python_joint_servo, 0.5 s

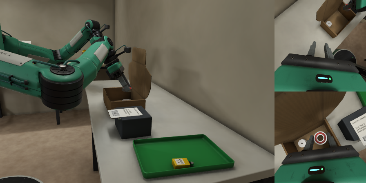R joints 74 33 -69 102 -134 102 81, 679 -183 943, 48 -22 -85, -40 -91 1, 46. L joints 68 36 -41 99 -101 92 -7, 659 152 1051, 29 -49 -82, -86 -52 0, 30. Torso joints 560. Base. Camera 413 -955 1156, 36 89 -27, 93 -37 3
right.servo_j([1.294, 0.582, -1.199, 1.781, -2.331, 1.780, 1.410])
right.gripper.move(0.046)
left.servo_j([1.185, 0.620, -0.716, 1.720, -1.756, 1.601, -0.127])
left.gripper.move(0.030)
torso.move(0.560)
base.move(0.000, 0.000, 0.000)

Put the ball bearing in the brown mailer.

right.servo_j([1.297, 0.563, -1.206, 1.767, -2.334, 1.787, 1.426])
right.gripper.move(0.036)
